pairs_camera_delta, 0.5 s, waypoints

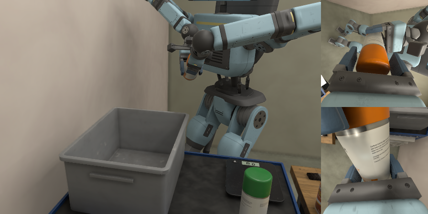R 130 -149 1160, 2 98 -18, -100 1 -4, 65. L 133 -177 1068, -4 19 98, 31 -93 19, 82. Camera 546, 1 -94 -34

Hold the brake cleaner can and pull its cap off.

R: position x=+1 y=-2 z=+0 rotation rx=-0.3 ry=+0.1 rz=+0.1 grip=-6 | L: position x=+0 y=-1 z=-3 rotation rx=-0.2 ry=+0.2 rz=+0.0 grip=-6
